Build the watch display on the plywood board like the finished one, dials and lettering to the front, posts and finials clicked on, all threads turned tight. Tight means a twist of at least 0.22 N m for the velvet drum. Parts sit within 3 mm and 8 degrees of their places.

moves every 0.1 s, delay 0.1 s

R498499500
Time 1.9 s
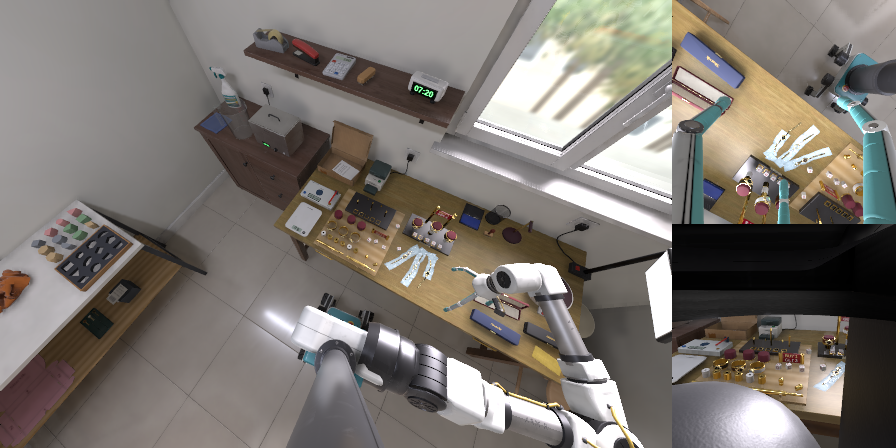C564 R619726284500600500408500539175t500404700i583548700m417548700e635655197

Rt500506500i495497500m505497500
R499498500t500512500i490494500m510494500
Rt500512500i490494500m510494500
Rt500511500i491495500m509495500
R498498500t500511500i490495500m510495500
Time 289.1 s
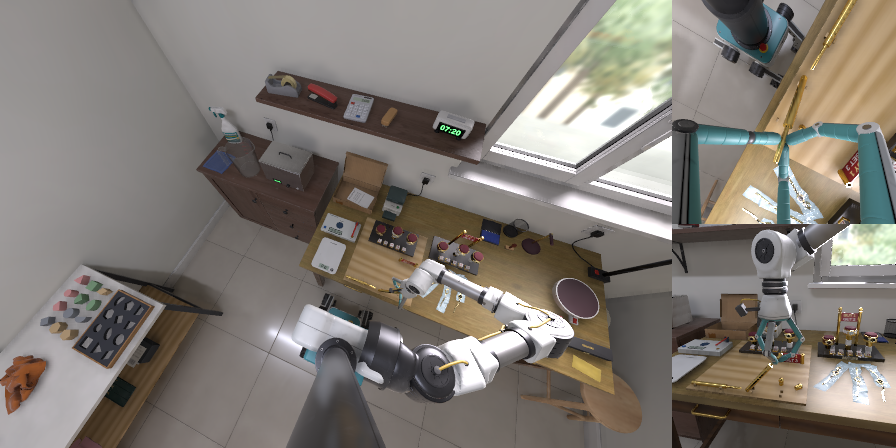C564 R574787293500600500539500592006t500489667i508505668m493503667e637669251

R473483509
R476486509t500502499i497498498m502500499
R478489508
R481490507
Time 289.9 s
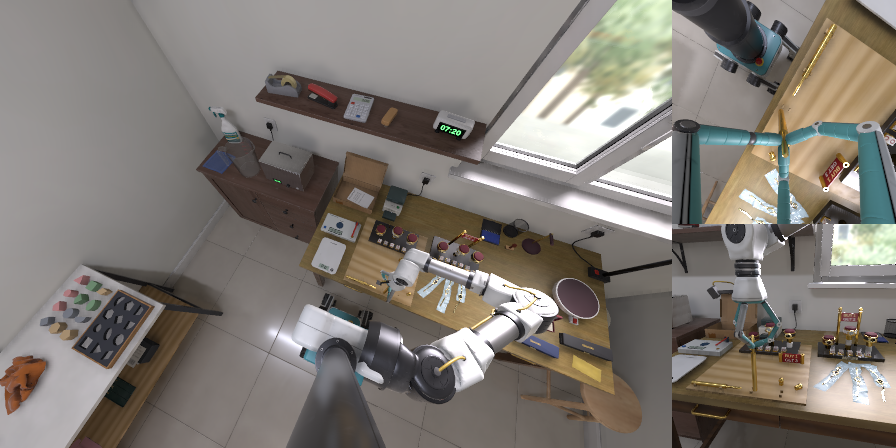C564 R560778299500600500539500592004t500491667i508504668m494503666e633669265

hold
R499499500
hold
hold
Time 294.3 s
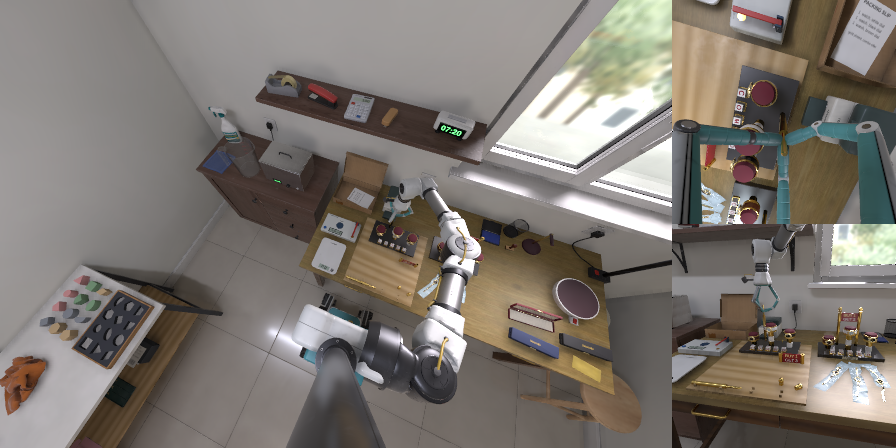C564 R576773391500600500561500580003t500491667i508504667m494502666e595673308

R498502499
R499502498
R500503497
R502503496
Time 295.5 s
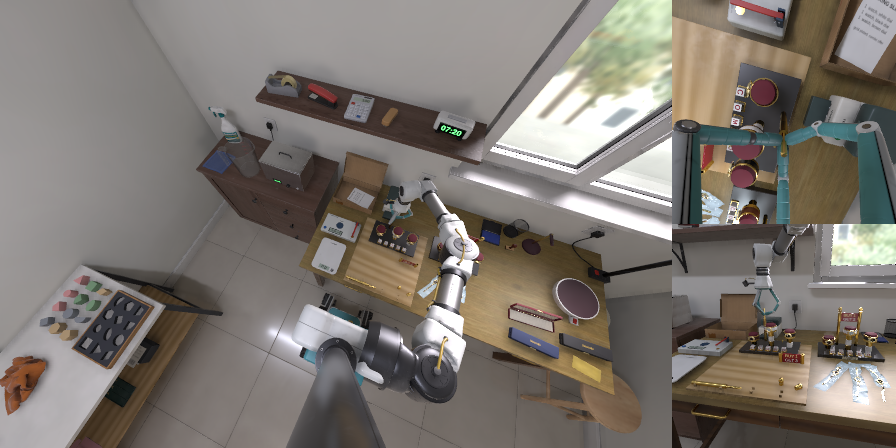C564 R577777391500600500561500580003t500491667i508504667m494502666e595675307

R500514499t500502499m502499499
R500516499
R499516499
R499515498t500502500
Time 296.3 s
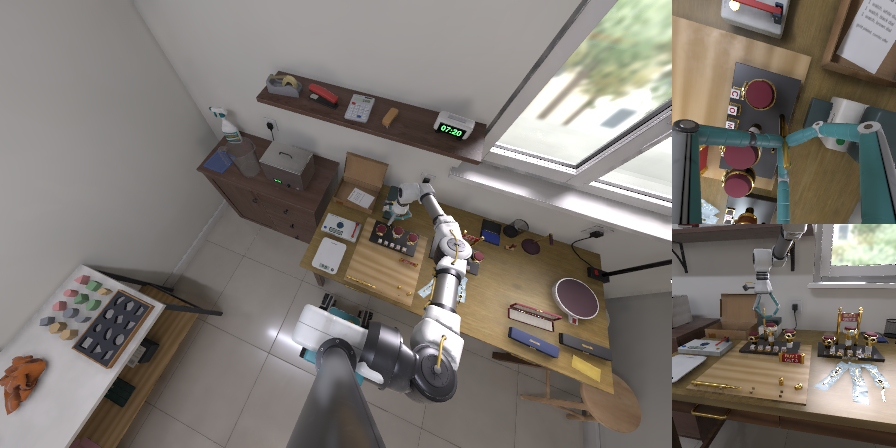C564 R578782392500600501561499579003t500492663i507504665m493502664e593678310

hold
R500510499i496498500m503500501
R499505499i497498501
R499499499t500500503
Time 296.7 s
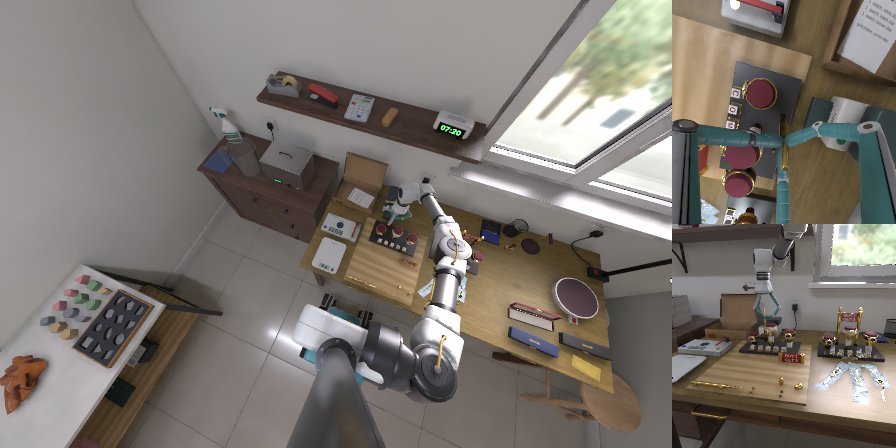C564 R577782393500600501561499580003t500492663i507504665m494502665e593678310

R499494499m502501501
R499489499
R499486499t500501500m501500500
R498487499i498499499
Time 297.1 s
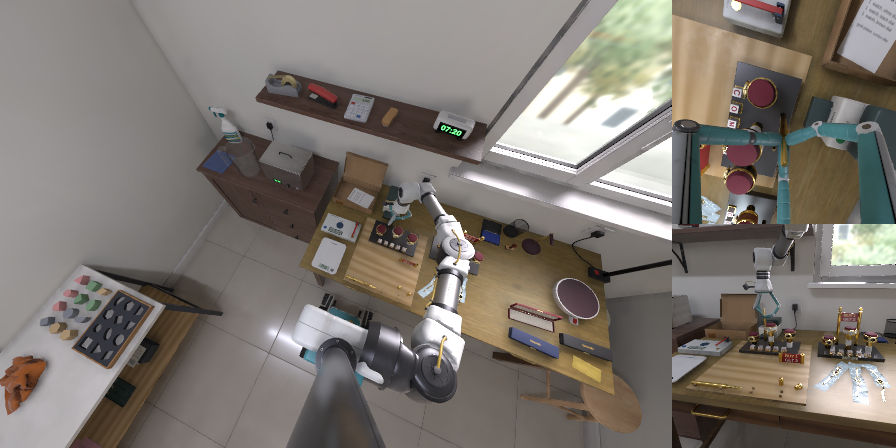C564 R577780391500600500561500580004t500491667i507504667m494503667e593677308

hold
hold
Rt500503498m500499499
R499497499i499499499
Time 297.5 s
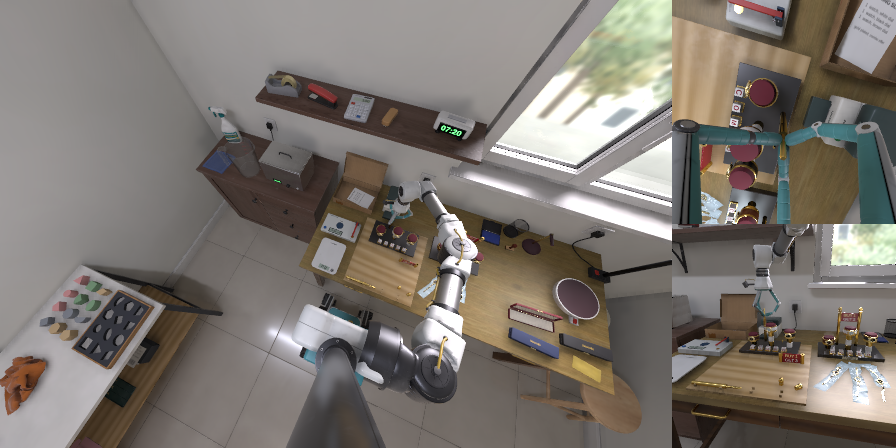C564 R576778391500600500561500580004t500490667i507504667m493503667e594675308

hold
Rt500501500i500499500m501499500
Rt500500501i499500500m501500500
Rt500499500i501501500m499501500
Rt500498500i502501500
Rt500497499i503501500m498502500
Ri503501500m497502500
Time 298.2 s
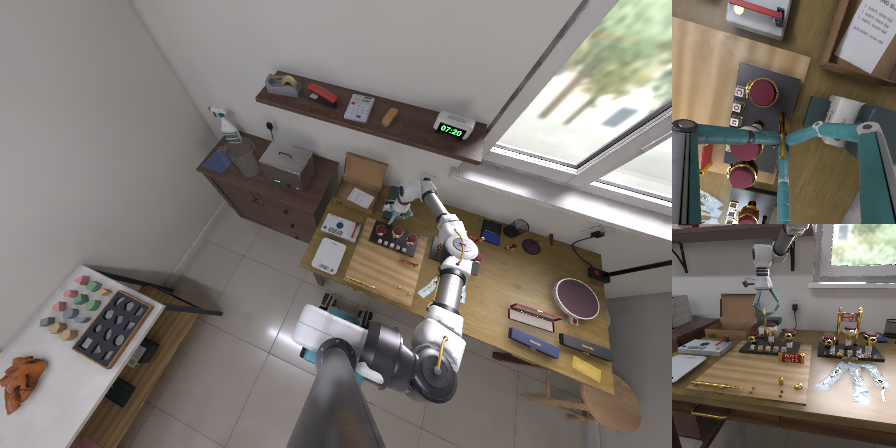C564 R577777391500600500561500580008t500488668i508505668m492504667e595675307

Rt500493500i507504500m493505500
Rt500495500
hold
Rm498501500
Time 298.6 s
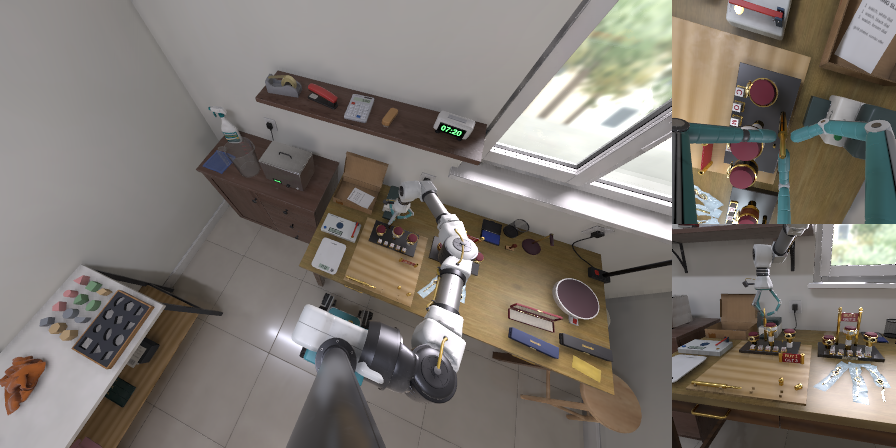C564 R577777391500600500561500579022t500482667i515509668m485509667e595675307

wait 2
R499483499
R498467497
R495455489500499500500e521472494
R490456477500498500500
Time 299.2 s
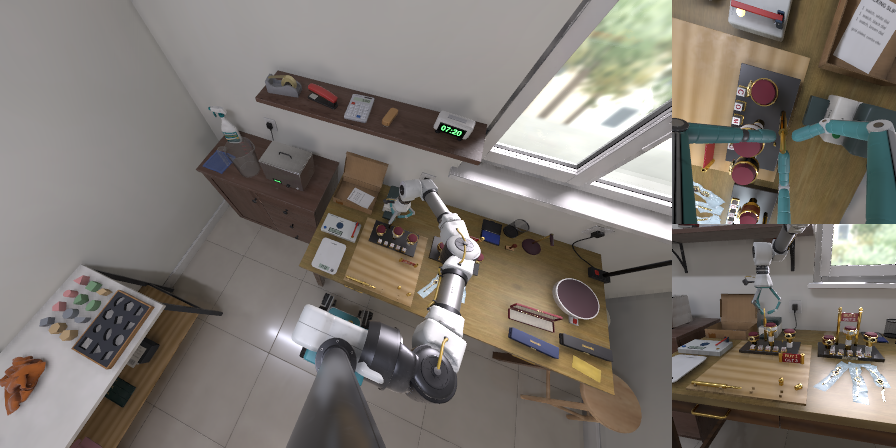C564 R577773390500600500561499579024t500482667i516509668m484509667e597673307

R484469460499495500500
R478483446499493500500
R474494437499492500500
R473500434499492500500
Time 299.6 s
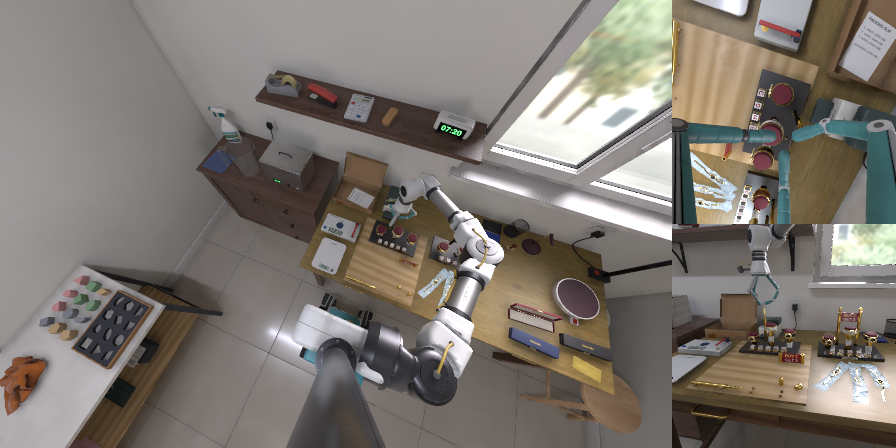C564 R572762380501600501557499582024t500482667i516509668m484509667e608663301

R473508434499493500500
R473516436499493501500
R474527440499495501500
R476535443499496501500
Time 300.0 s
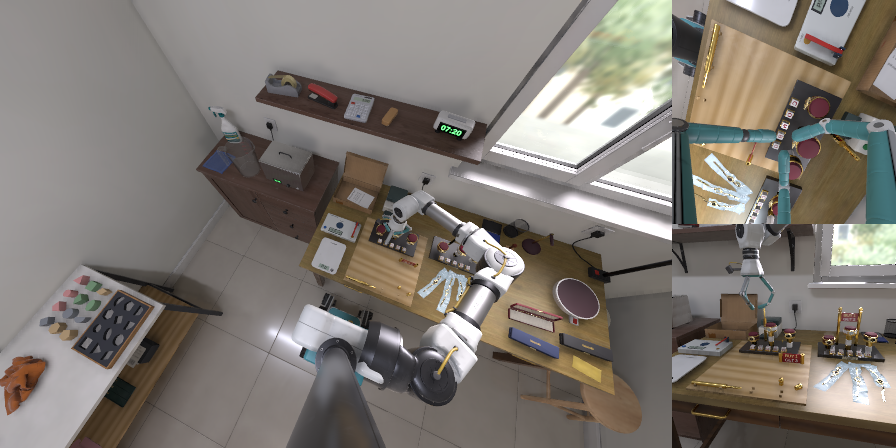C564 R564764358501600501549499587024t500482667i516509668m484509667e617662292

R478541446499497500500
R479543448499497500500e503521490
R478544448499496500500e501521492
R478544448500496500500
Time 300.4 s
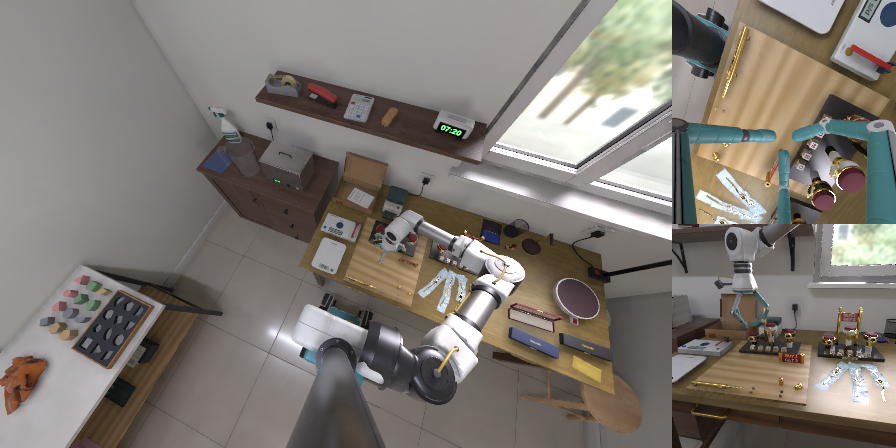C564 R556777340500600500546500589024t500482667i516509668m484509667e619669288

R478544448500497500500
R478545448500497500500
R479544448500497500500
R479543450500497500500
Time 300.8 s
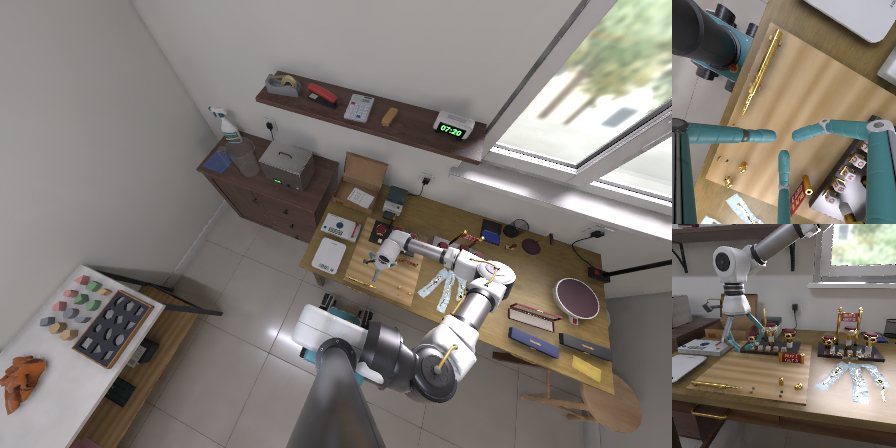C564 R549793322500600500542500591024t500482667i516509668m484509667e618677286

R483540459500497500500
R488534471
R493523484
hold
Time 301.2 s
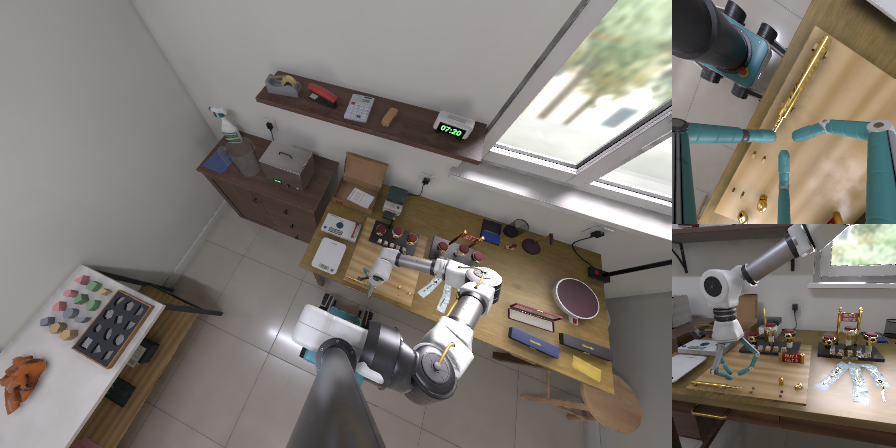C564 R543807308500600500539500592024t500482667i516509668m484509667e615687285

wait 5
R500499500
hold
hold
R499499500
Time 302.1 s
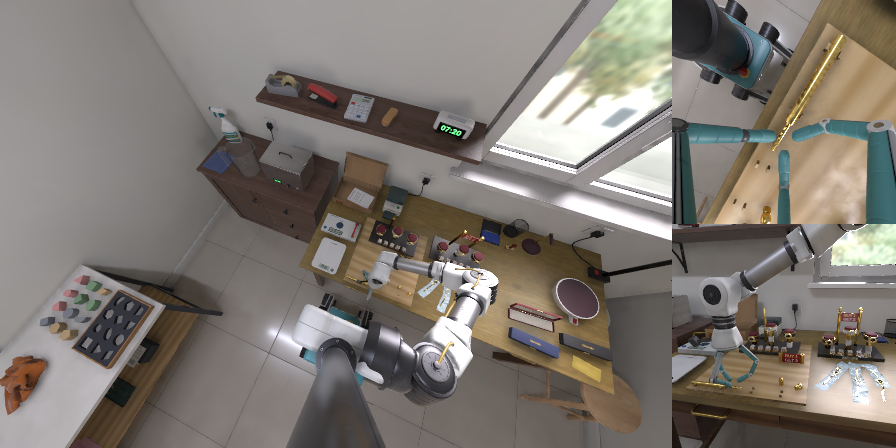C564 R543810306500600500539500592024t500482667i516509668m484509667e614689284

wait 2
R499504500
R499510499
R499513499
R499513499
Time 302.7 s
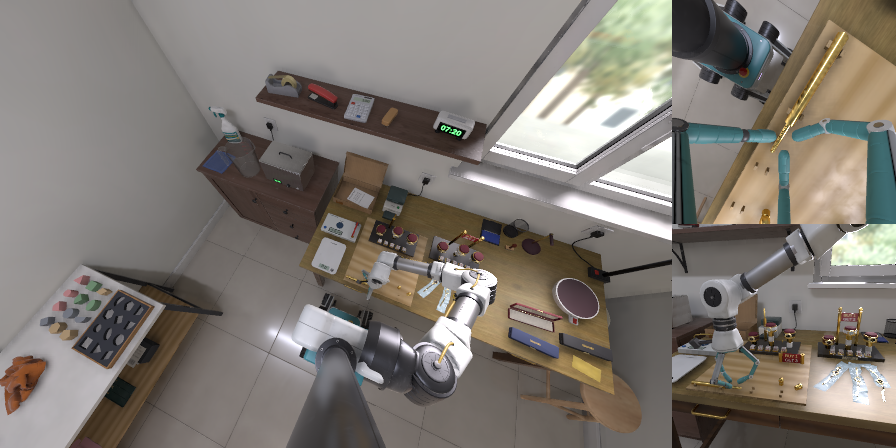C564 R543812306500600500539500592024t500482667i516509668m484509667e614690284

R499508499
hold
hold
hold
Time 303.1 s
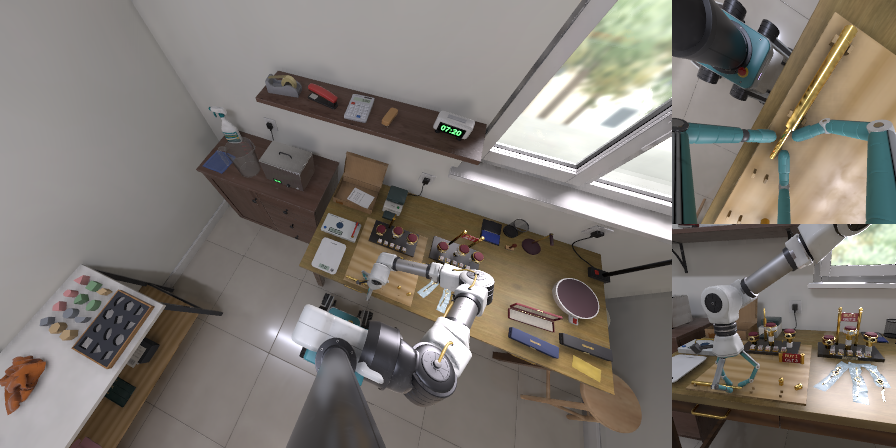C564 R543815306500600500539500592024t500482667i516509668m484509667e613692284

hold
R499500499
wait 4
Rt500504500i495497499m504498500
hold
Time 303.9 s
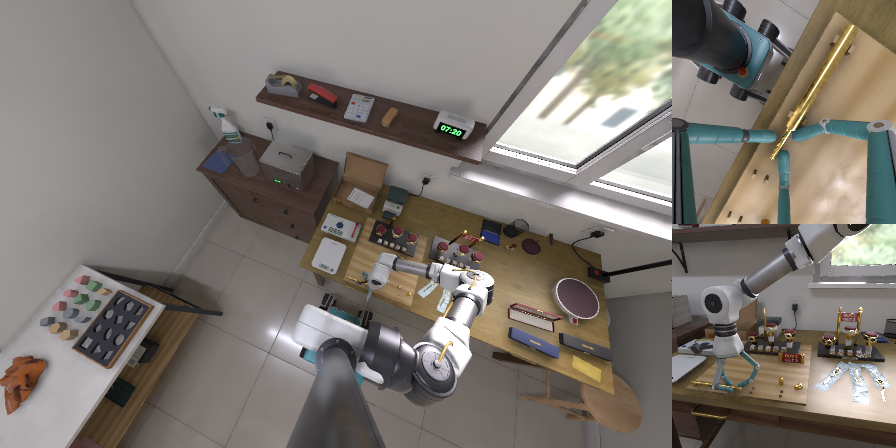C564 R543815306500600500539500592024t500482667i516509668m484509667e613692284

R499499500t500504500m504498500
Rt500504500i496497500m504497500
Rt500504500i496498500m504497500
Rt500504500i496498500m504497500
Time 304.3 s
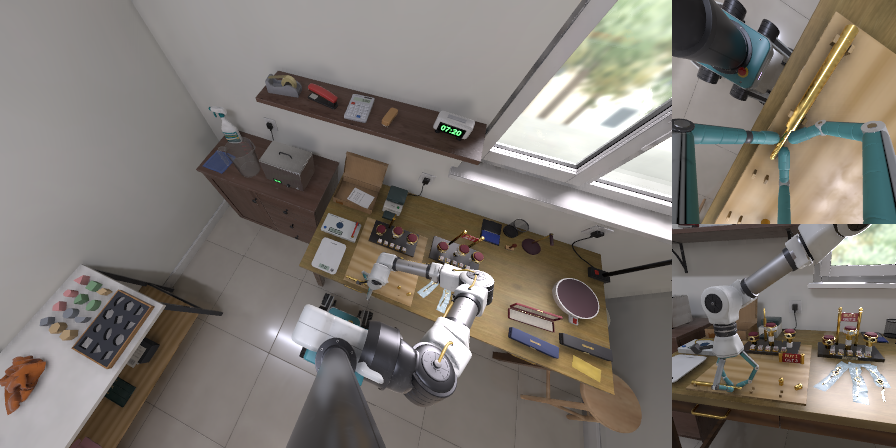C564 R543815306500600500539500592013t500487667i511506667m489507667e613692284

Rt500499500i501500500m504497500
Rm505497500
hold
Rm501499499
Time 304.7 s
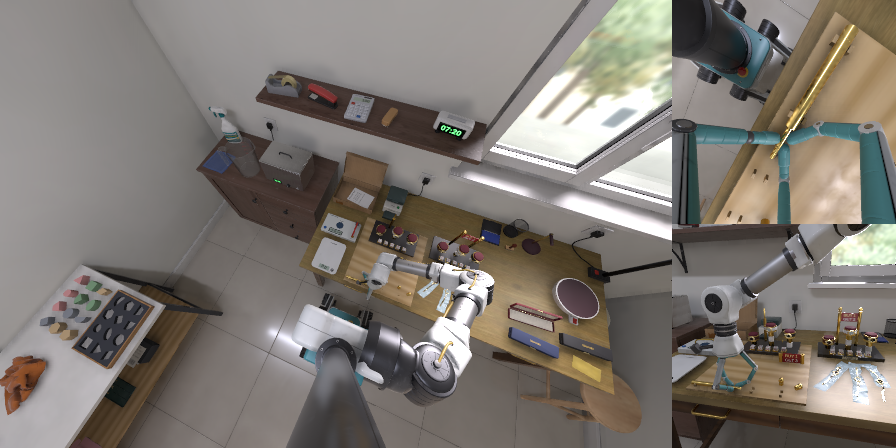C564 R543815306500600500539500592009t500487667i510506668m493504668e613692284

Rt500503499i497498499m502498498
Rt500505497i494497497m504497496
Rm504497497
Rt500504498
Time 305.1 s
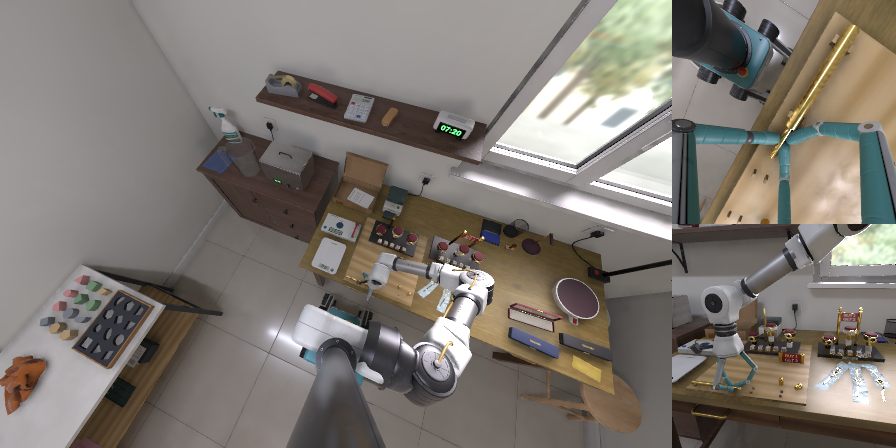C564 R543815306500600500539500592006t500488667i508505667m494504667e613692284

Ri499498499m503496498
hold
hold
R499495500t500503499i499498500m502497499
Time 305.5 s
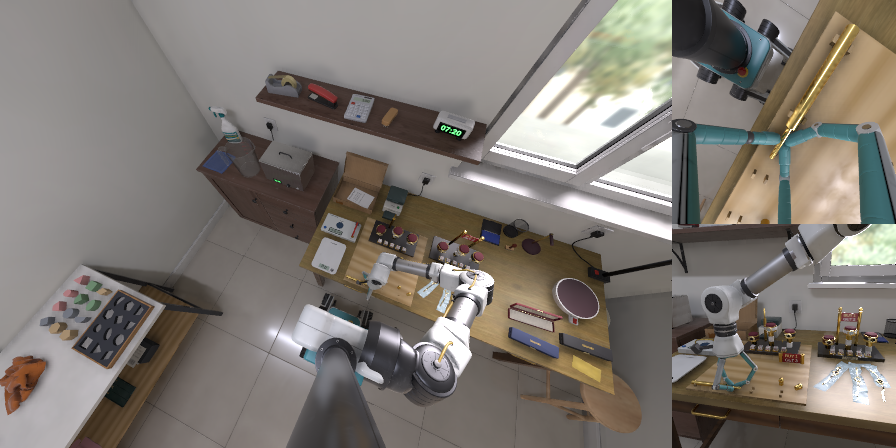C564 R543815306500600500539500592005t500488667i507504666m495504667e613692284

R498491500i500499500m501497499
R498484500
R496478500t500503499m501497499
R494471502i500499500
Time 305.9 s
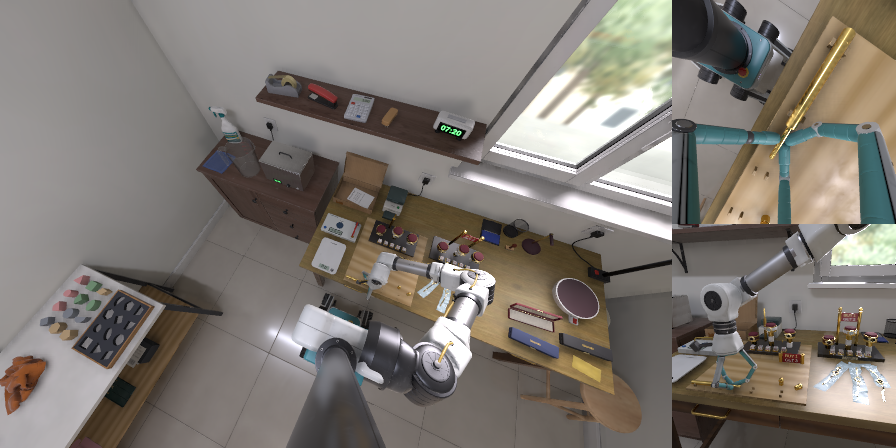C564 R543813306500600500539500592005t500488667i507504667m495504667e614691284

R490465503t500502499
R486461505i501499500m500498500
R482459506
R478460508
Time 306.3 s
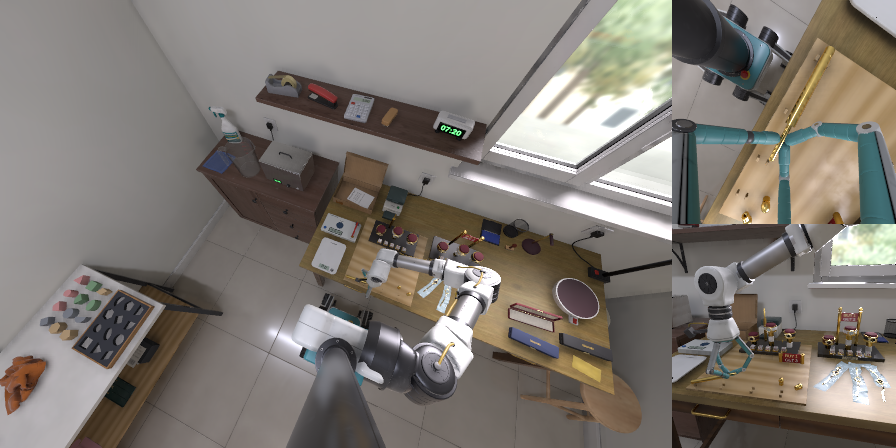C564 R540802307500600500539500592006t500488667i507504667m495504667e615686286

R475462509
R473465510
R472469511
R471474511t500503498i499500499m501498499
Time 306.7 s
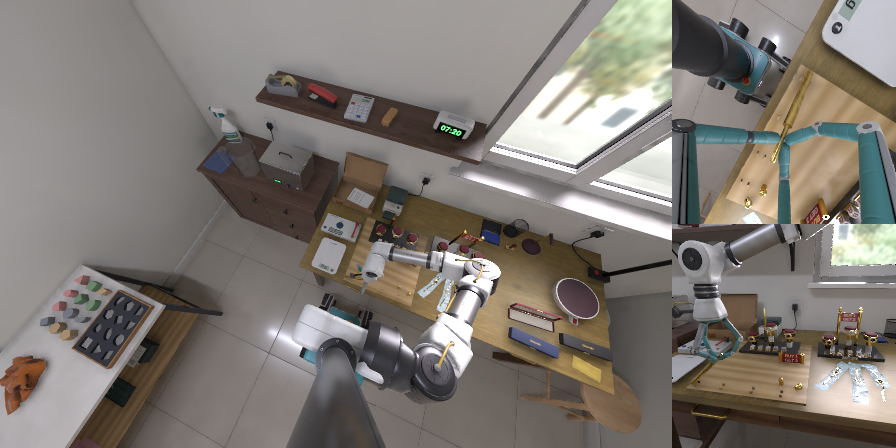C564 R534791310500600500539500592006t500488667i508504667m494504668e612681291

R472478510
R474482510
R476486509
R479489508
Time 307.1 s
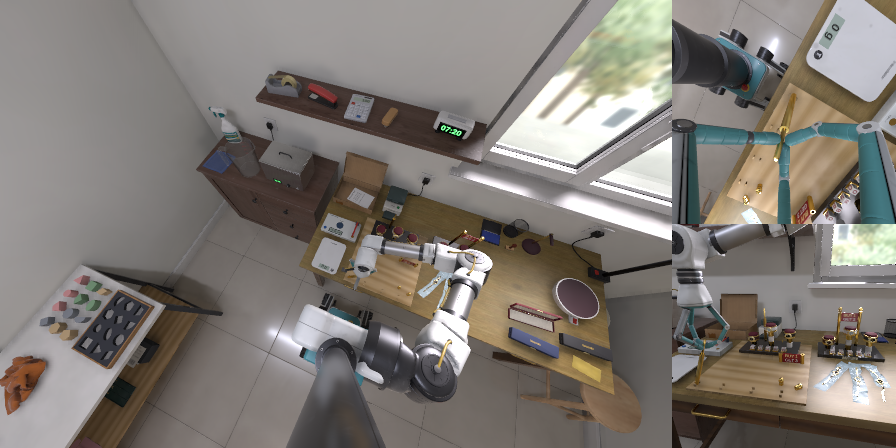C564 R524781314500600500539500592005t500488667i507504666m494504668e606680298

R481491507
R485493506
R488495504
hold
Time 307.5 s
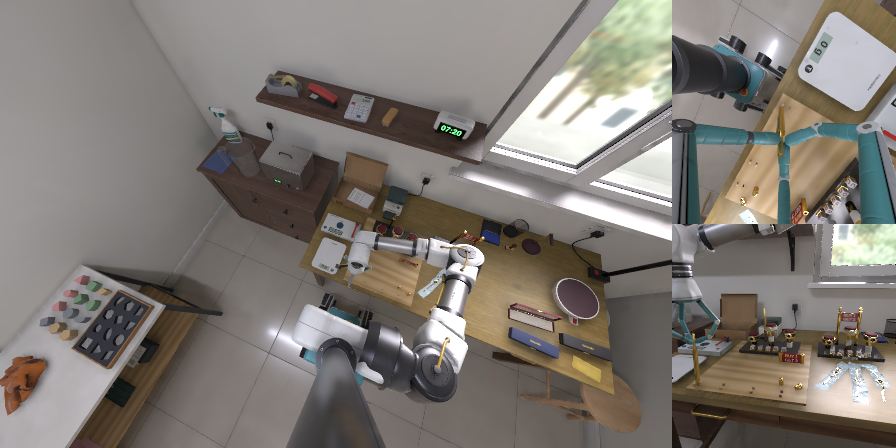C564 R518778317500600500539500592005t500489666i507504666m494504668e601679302

hold
R498499500
hold
hold
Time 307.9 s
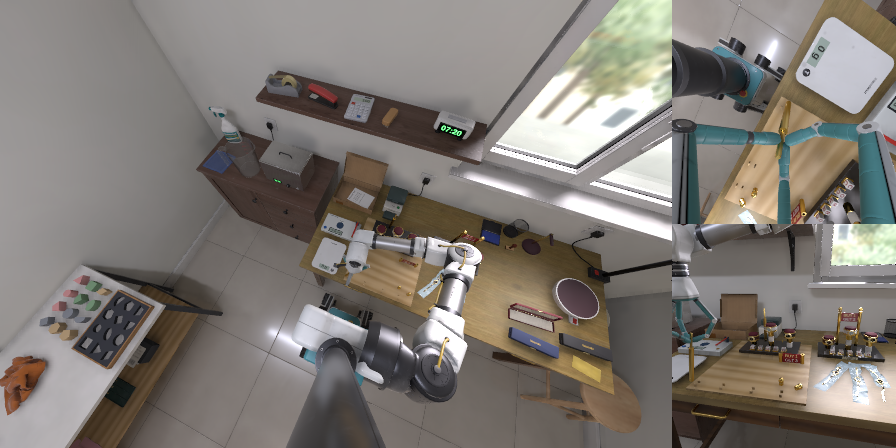C564 R516778317500600500539500592005t500489666i507504666m494504668e600679303

hold
R509492507500501500500i499499500m502497498
R521484516500502500500m503497498
R533476526500503500500i498499499
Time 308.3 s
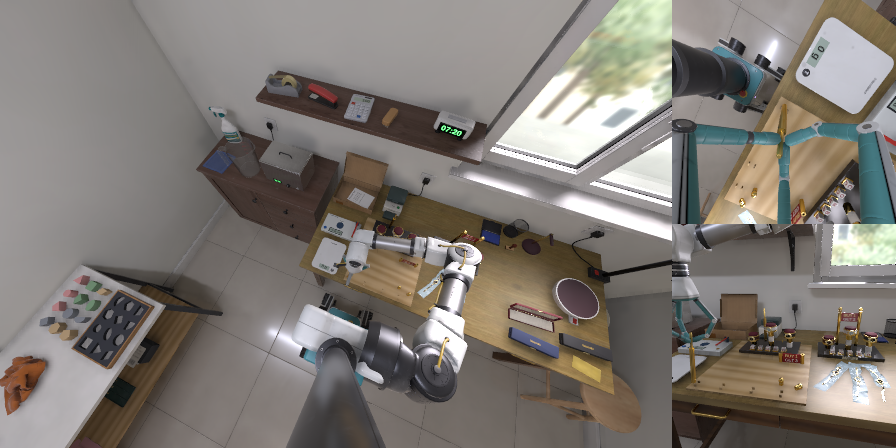C564 R516778318500600500539500592005t500489666i507504666m494504668e600679303

R539472531t500503499
R542470535500503500500m503496497
R543469535
R544469535500503500500t500503499i498499500m504495497
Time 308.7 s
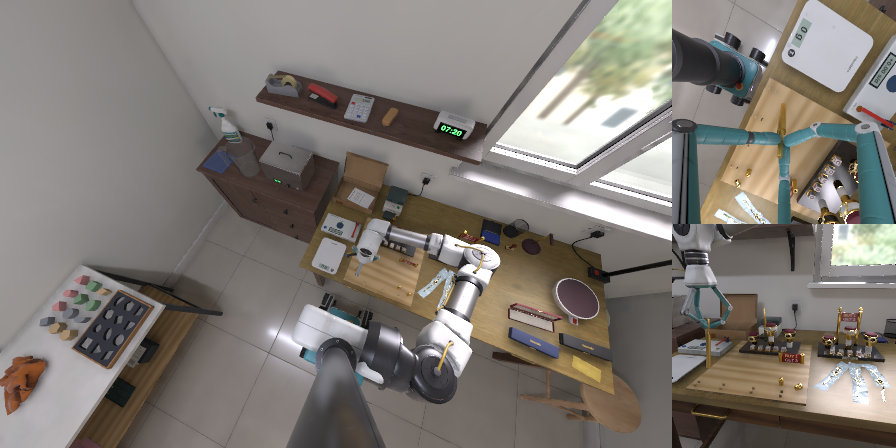C564 R529769328500600500542500591004t500489666i506503665m494504668e609671298

R544468535500503500500t500504498i497499499
R544469535500503499500m505495497
R543468536500503499500
R543468536500503499500
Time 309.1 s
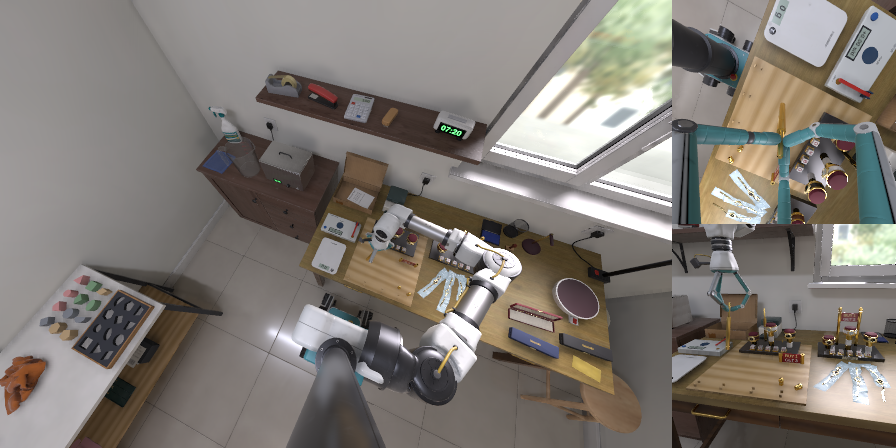C564 R545759340500600500545500589003t500489666i505503666m494504668e617664293

R543469535500503500500
R544472536501503500500
R546476537501503500500e507487493
R547483538501504499500e502490499
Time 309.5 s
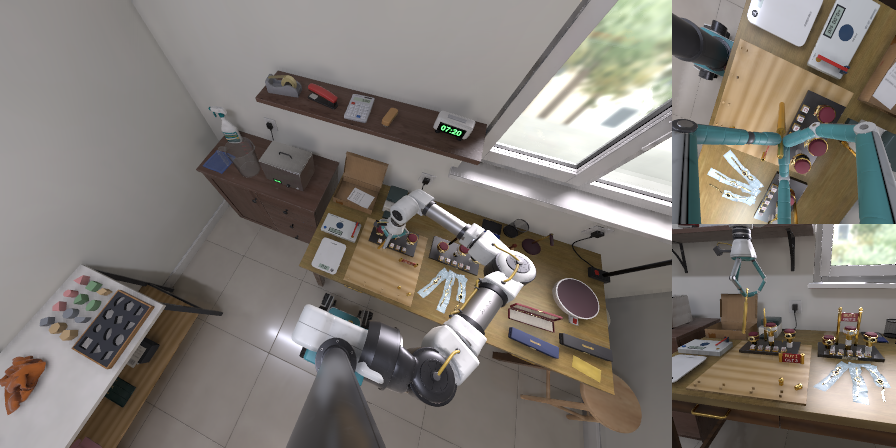C564 R560749352500600500548500588003t500489666i505503666m494504668e620658289

R548488539500506499500
R549494539500507499500
R549496540500507500500
R550499540501506500500
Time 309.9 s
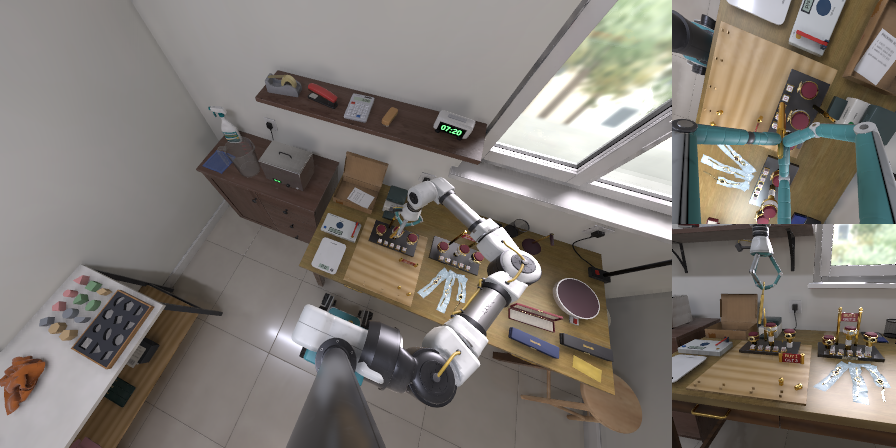C564 R577744365500600499553500585003t500489666i505503666m494504668e620655289

R548503538501506500500
R543516534501506499500
R534531528
R522547518501503499500
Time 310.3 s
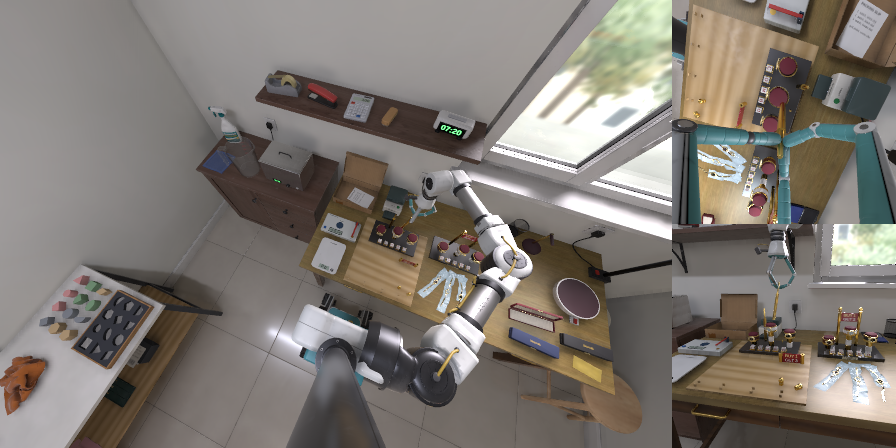C564 R593745379499600500559501581003t500489666i505503666m494504668e616658294

R510554509
R503552502
R500543499
R498527499
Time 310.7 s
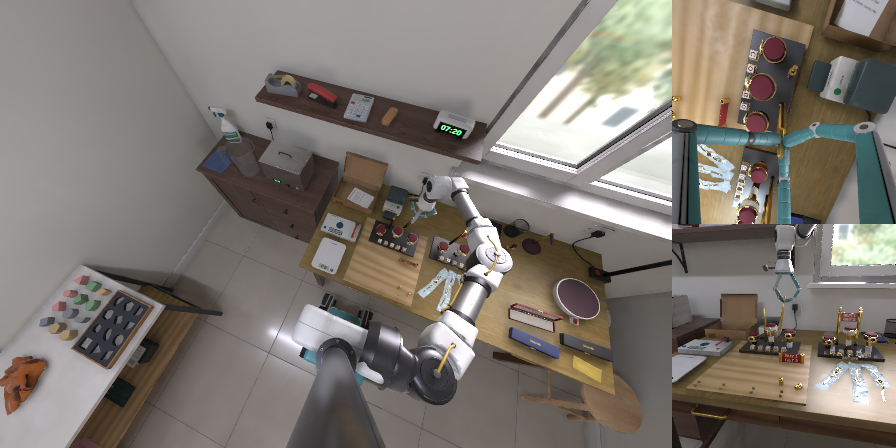C564 R599763383500600500561501579003t500489666i505503666m494504668e610667297

R498513499
hold
hold
hold
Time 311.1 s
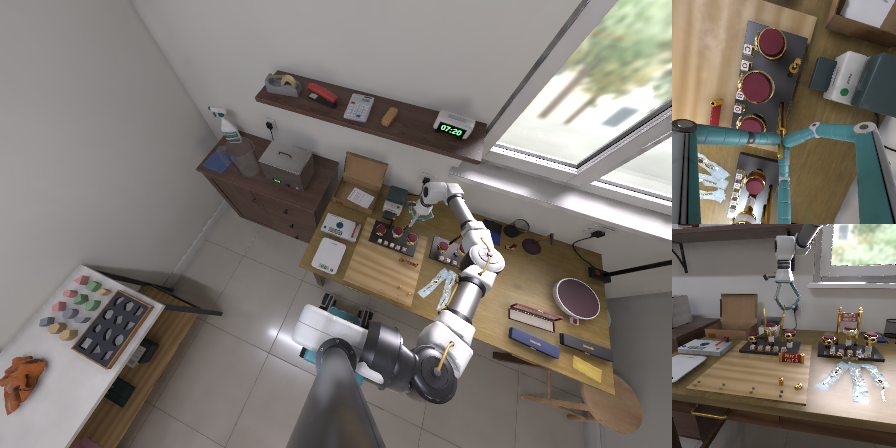C564 R599770383500600500561500579003t500489666i505503666m494504668e609671298

hold
hold
R498498498
hold
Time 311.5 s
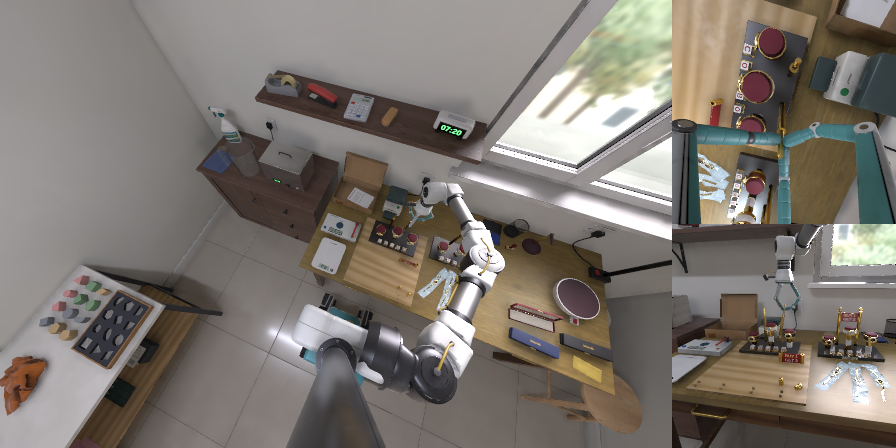C564 R599770383500600500561500579003t500489666i505503666m494504668e609671298

hold
hold
R502499498
R505500497t500503499m505495496
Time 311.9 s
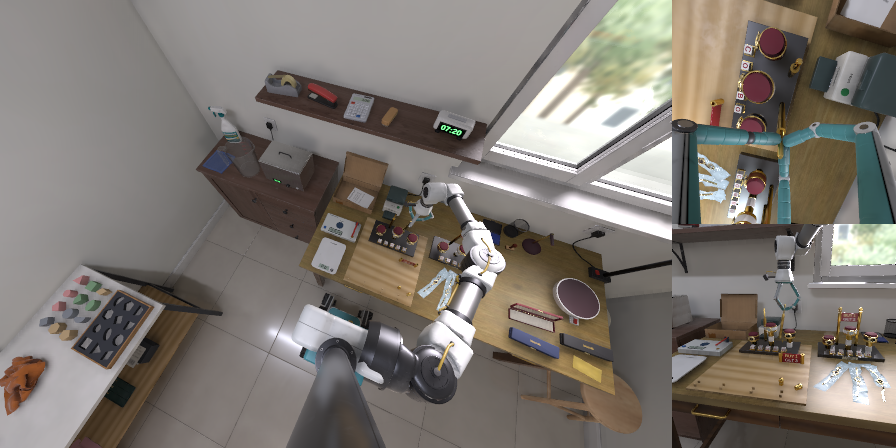C564 R599770383500600500561500579003t500489666i505503666m494504668e609671297

R508501496
R508502496
R505501497
hold
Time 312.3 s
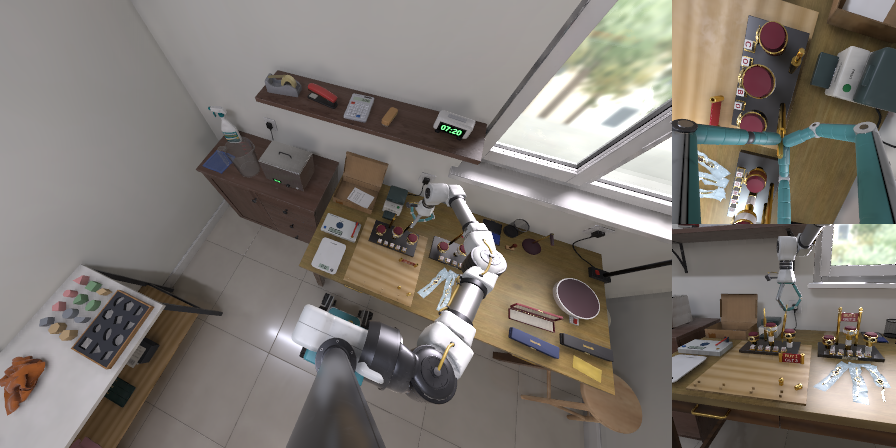C564 R602771382500600500561500579003t500489667i505503666m494504668e610671297

hold
hold
hold
R497498500
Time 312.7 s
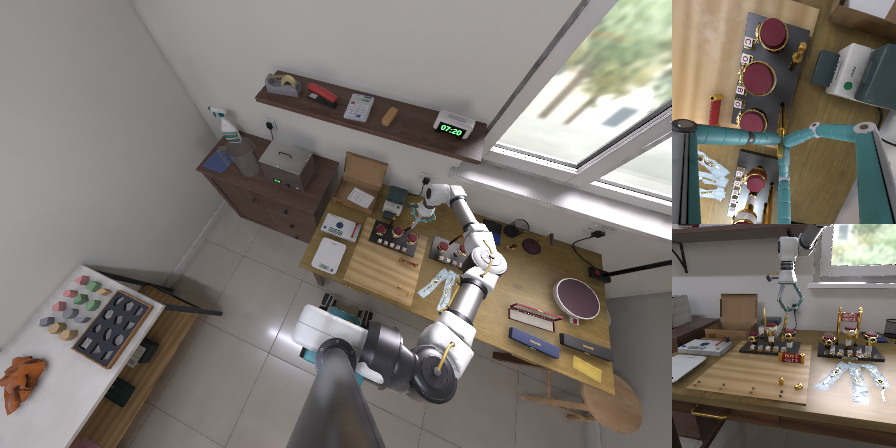C564 R603771382500600500561500579003t500489667i505503666m494504668e610671296

R496499500
R497500500
R498502500
R499502499
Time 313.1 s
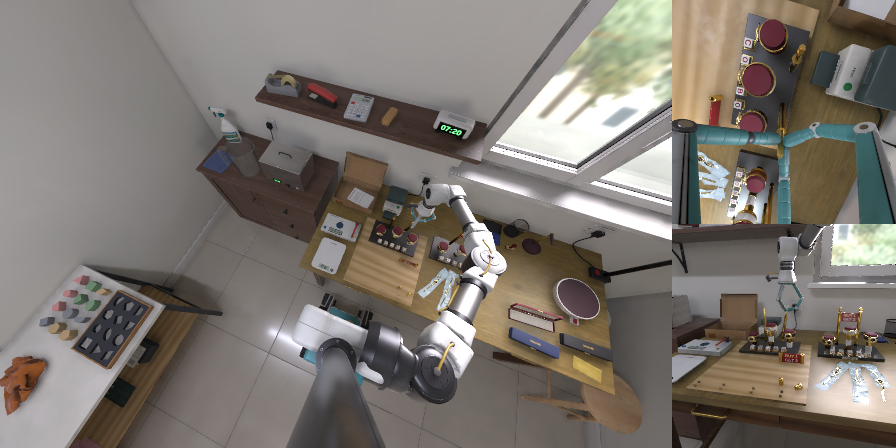C564 R602771382500600500561500579003t500489667i505503666m494504668e610671297

R498502499
R498502499
R498503499
R499503499
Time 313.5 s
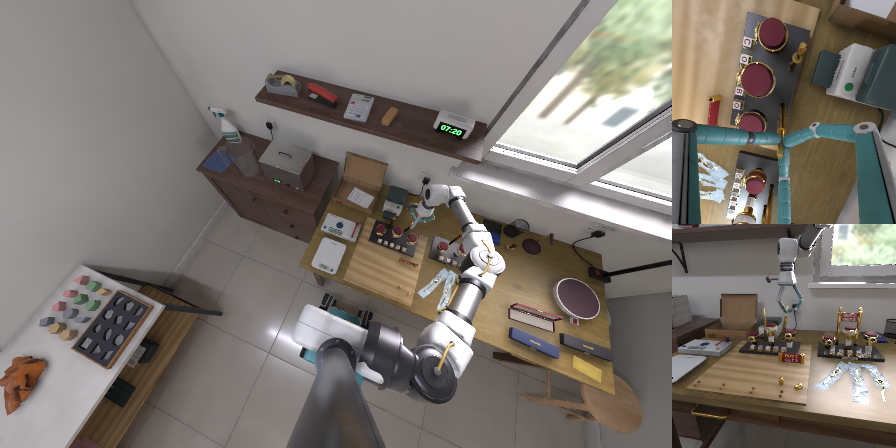C564 R602772382500600500561500579003t500489667i505503666m494504668e610672297

R498502500
R495501500
R493499500
R492499500
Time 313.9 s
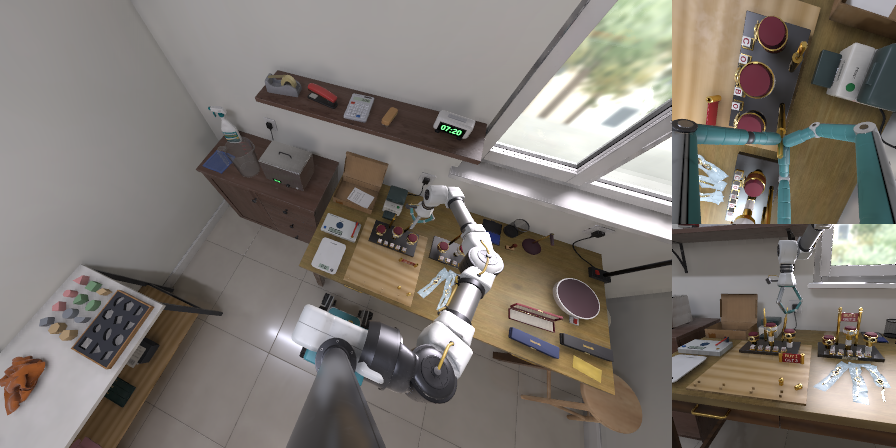C564 R602774382500600500561500579003t500489667i505503666m494504668e609673297

R492499500
R491499500
R491499500t500503499i499500499
R491499500t500501500i501501500m503497497
